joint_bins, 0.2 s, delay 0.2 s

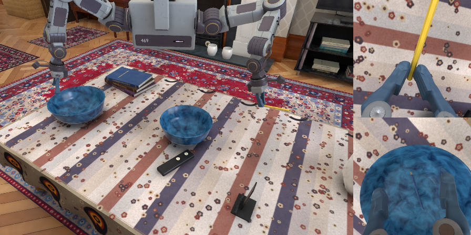R joints 138 26 -51 124 -17 7 6, 226 -500 185, 17 -25 -95, -83 -56 0, 72. L joints 158 69 -3 122 60 16 6, 288 452 186, 17 30 -94, 86 -51 0, 5. Torso joints 223. Base. Camera 1152 139 746, -79 -5 -61, -7 100 1

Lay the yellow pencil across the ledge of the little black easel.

128 128 128 130 128 129 128 255 132 129 124 128 128 128 126 11 128 165 112 108
